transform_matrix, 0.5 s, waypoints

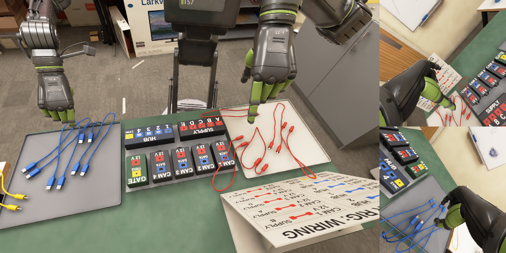R 520 -376 173, 9 -18 -98, 89 45 0, 27, tips 15 15 125, 15 71 125, 6 44 74, -10 40 66, -21 39 60. L 553 105 350, 0 0 -100, -100 0 0, 72, tips 15 12 123, 15 -105 124, 6 -44 74, -10 -40 66, -21 -39 60. Base. Camera 831 -20 625, -57 1 -82, -5 100 5
right matrix: -0.439 0.894 0.087 0.520 0.876 0.447 -0.180 -0.376 -0.200 -0.003 -0.980 0.173; gripper: 0.027; thumb: 0.015 0.015 0.125; index: 0.015 0.071 0.125; middle: 0.006 0.044 0.074; ring: -0.010 0.040 0.066; little: -0.021 0.039 0.060
left matrix: 0.001 -1.000 -0.003 0.553 -1.000 -0.001 0.002 0.105 -0.002 0.003 -1.000 0.350; gripper: 0.072; thumb: 0.015 0.012 0.123; index: 0.015 -0.105 0.124; middle: 0.006 -0.044 0.074; ring: -0.010 -0.040 0.066; little: -0.021 -0.039 0.060
base: 0.000 0.000 0.000

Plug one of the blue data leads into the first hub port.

right matrix: -0.717 0.672 0.186 0.589 0.652 0.741 -0.162 -0.365 -0.247 0.005 -0.969 0.138; gripper: 0.000; thumb: 0.016 0.034 0.122; index: 0.017 0.055 0.122; middle: 0.007 0.043 0.074; ring: -0.010 0.040 0.065; little: -0.021 0.039 0.059
left matrix: 0.001 -1.000 -0.001 0.553 -1.000 -0.001 0.001 0.105 -0.001 0.001 -1.000 0.350; index: 0.015 -0.106 0.124; middle: 0.006 -0.043 0.075
